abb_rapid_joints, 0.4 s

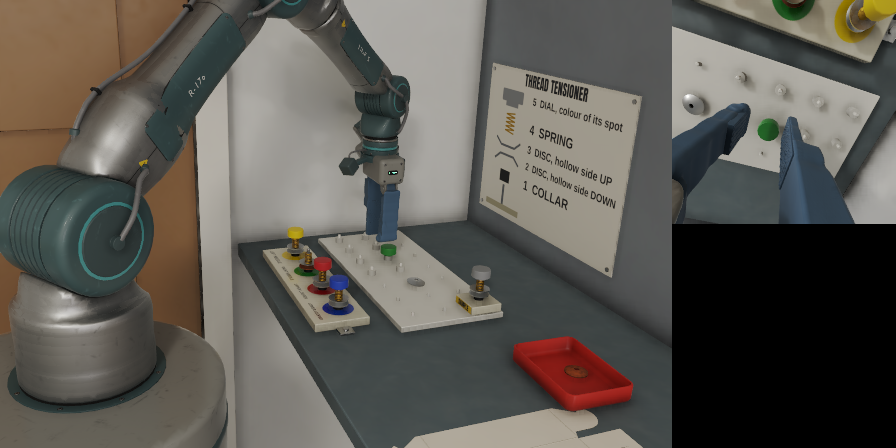R joints 14 44 82 1 53 35, 652 -157 69, 1 1 -100, 76 65 1, 39. Torso joints 124. Base. Camera -550 -507 517, 89 32 -33, 34 -94 2
MoveAbsJ [14.4,44.3,82.5,0.7,52.6,34.5], vmax, fine, tool0;
g_MoveTo 39.1;
Set_torso [123.5];
Set_base [0.0,0.0,0.0];

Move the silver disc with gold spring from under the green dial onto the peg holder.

MoveAbsJ [11.3,34.0,100.3,4.7,42.9,34.6], vmax, fine, tool0;
Set_base [0.2,0.0,0.0];
